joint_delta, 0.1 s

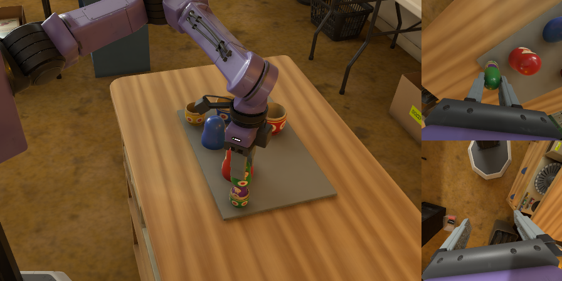R joints 151 25 62 113 -10 -93 95, 355 -47 254, 0 0 -100, 0 100 0, 94. L joints 145 75 34 101 -45 -105 69, 466 441 117, 0 0 -100, -30 95 0, 33. Torso joints 703. Base. Camera 871 -113 768, -50 57 -65, 72 69 4

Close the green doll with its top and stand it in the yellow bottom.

L475504492506467542483467 B500500500
